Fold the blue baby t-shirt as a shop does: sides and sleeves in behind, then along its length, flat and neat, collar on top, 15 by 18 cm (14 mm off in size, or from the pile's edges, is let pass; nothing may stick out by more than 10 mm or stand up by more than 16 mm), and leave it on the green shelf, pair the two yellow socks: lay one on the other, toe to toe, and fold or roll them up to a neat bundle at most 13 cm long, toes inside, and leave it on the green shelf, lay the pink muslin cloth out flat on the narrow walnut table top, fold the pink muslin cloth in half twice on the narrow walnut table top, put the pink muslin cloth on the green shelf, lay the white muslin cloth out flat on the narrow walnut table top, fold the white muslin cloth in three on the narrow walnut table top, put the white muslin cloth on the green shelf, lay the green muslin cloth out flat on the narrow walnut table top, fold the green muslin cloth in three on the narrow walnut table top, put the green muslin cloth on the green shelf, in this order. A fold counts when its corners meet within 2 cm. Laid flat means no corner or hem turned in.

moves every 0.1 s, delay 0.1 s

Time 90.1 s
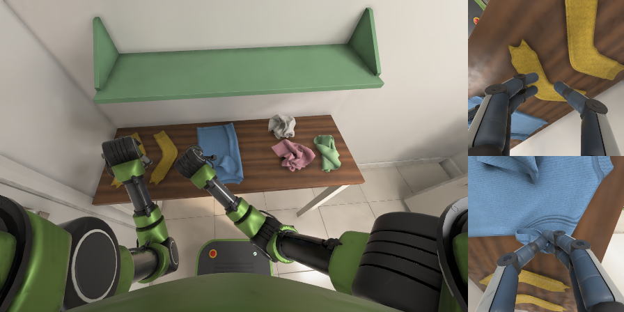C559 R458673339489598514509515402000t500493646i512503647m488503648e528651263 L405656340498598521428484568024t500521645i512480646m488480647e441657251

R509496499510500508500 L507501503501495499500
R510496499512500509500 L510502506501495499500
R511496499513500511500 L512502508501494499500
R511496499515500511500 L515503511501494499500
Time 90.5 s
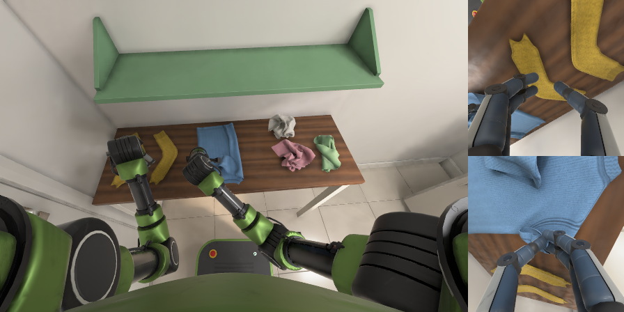C559 R462670342480595525508527404000t500493646i512503647m488503648e538652260 L410655344498598522425484564024t500521645i512480646m488480647e443654254

R510497499515500512500 L516503512501493499500
R509497499513500510500 L518504515500492498500
R508497499511500509500 L520505517499491498500
R508497500509500508500 L524507522499490497500
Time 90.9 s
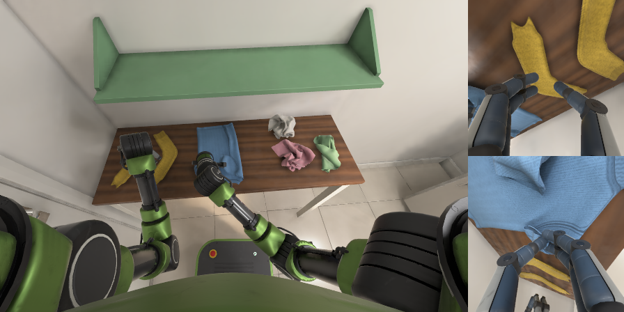C558 R465669342470587538504541409000t500493646i512503647m488503648e546654253 L415656349498598522419485557024t500521645i512480646m488480647e443654257

R508498500508500507500 L527508527499489498500
R507499500508500506500 L531510531498488498500
R507499499507500506500 L533510535498488498500
R506499499508500506500 L534510537498489497500
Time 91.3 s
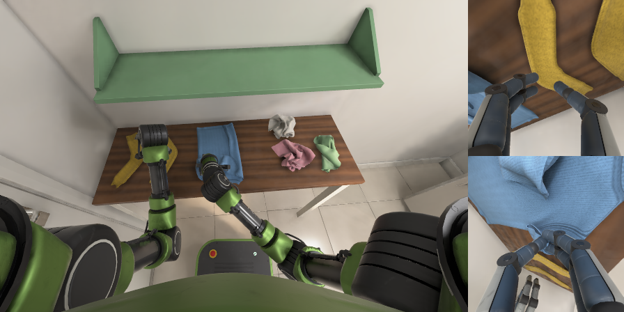C558 R467668343463581546500550413000t500494646i512503647m488503648e552655249 L425660360498598520412489545024t500521645i512480646m488480647e445653266

R506499499507500506500 L534510538499489497500
R505499499507499506500 L533510537498489497500
R504499498506499505500 L531510536498489498500
R503499499 L530510536497489498500
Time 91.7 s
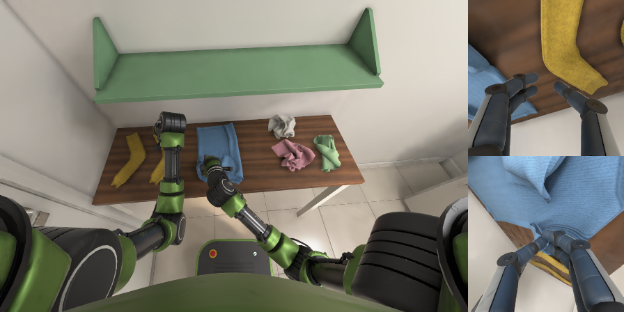C558 R469669343459575551497555417000t500494646i512503647m488503648e556656246 L434664370498598517407492536024t500521645i512480646m488480647e447650278

R503500499503500502500 L529509535496489498500
L527509536496488498500
R502500499 L527509536495489498500
L526509536495489498500
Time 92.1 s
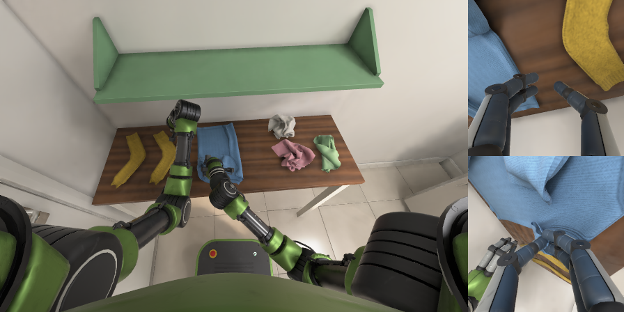C558 R469669343458574553496557418000t500494646i512503647m488503648e557656244 L443668382499599512403496524024t500521645i512480646m488480647e451644291

R502499499 L526508536495489499500
R501499499501500501500 L524508534496489499500
R501499499 L522507531496490499500
L518506526497492499500
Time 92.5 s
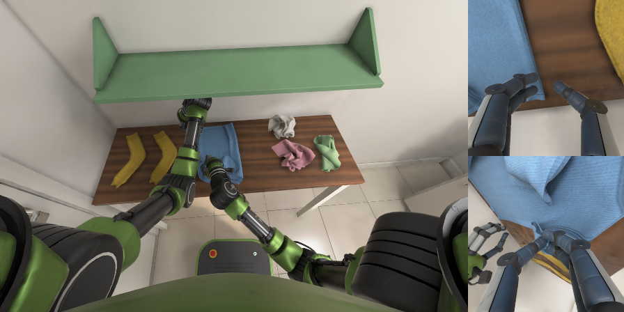C558 R469669342457573553496558418000t500494646i512503647m488503648e558656244 L451671393499600507401498513024t500521645i512480646m488480647e455635304

L515504522498493499500
L511503516498495499500
L508501511499497499500
L504500506
